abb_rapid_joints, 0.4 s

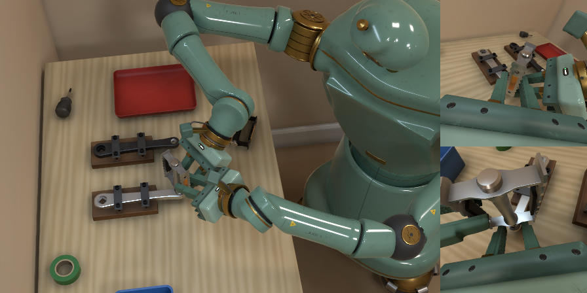R joints 140 55 -111 130 85 -96 120, 614 -255 849, 69 -16 -71, -22 -98 1, 27. L joints 105 -2 -67 65 119 -54 -20, 634 -224 907, 3 -92 -39, -100 -3 0, 23. Torso joints 83. Camera 1229 378 2216, -44 -38 -81, -62 78 -2
T_ROB_R: MoveAbsJ [139.6,55.3,-110.6,129.8,85.0,-95.8,120.0], vmax, fine, tool0;
T_ROB_R: g_MoveTo 27.4;
T_ROB_L: MoveAbsJ [104.8,-2.1,-67.4,65.1,118.7,-53.9,-20.3], vmax, fine, tool0;
T_ROB_L: g_MoveTo 22.6;
Set_torso [82.9];

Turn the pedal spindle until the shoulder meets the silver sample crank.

T_ROB_R: MoveAbsJ [133.2,72.8,-103.4,124.6,90.9,-60.8,49.4], vmax, fine, tool0;
T_ROB_L: MoveAbsJ [111.6,3.9,-81.0,84.4,85.7,-36.6,20.6], vmax, fine, tool0;
T_ROB_L: g_MoveTo 19.5;
